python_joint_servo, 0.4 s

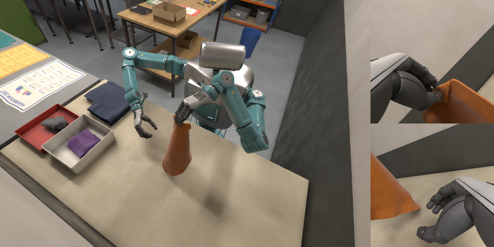R joints 119 66 -114 117 127 -12 30, 533 -123 927, -14 86 -49, 99 16 1, 37, tips 15 21 124, 21 73 126, 4 74 125. L joints 111 21 -47 116 42 -104 55, 554 57 1170, 54 -12 -83, -81 19 -56, 1, tips 17 -43 123, 22 -59 126, 4 -58 126. Torso joints 157. Base. Camera 907 268 1684, -54 -29 -79, -55 83 7
right.servo_j([2.075, 1.152, -1.994, 2.049, 2.224, -0.210, 0.525])
right.gripper.move(0.037)
right.move_thumb(0.015, 0.021, 0.124)
right.move_index(0.021, 0.073, 0.126)
right.move_middle(0.004, 0.074, 0.125)
left.servo_j([1.938, 0.369, -0.817, 2.027, 0.740, -1.813, 0.966])
left.gripper.move(0.001)
left.move_thumb(0.017, -0.043, 0.123)
left.move_index(0.022, -0.059, 0.126)
left.move_middle(0.004, -0.058, 0.126)
torso.move(0.157)
base.move(0.000, 0.000, 0.000)

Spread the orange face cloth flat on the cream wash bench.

right.servo_j([2.022, 1.140, -1.976, 2.067, 2.236, -0.112, 0.566])
right.move_index(0.021, 0.073, 0.125)
right.move_middle(0.004, 0.073, 0.125)
left.servo_j([1.978, 0.350, -0.826, 2.003, 0.710, -1.828, 0.978])
left.gripper.move(0.000)
left.move_thumb(0.018, -0.060, 0.115)
left.move_index(0.020, -0.043, 0.120)
left.move_middle(0.005, -0.050, 0.122)
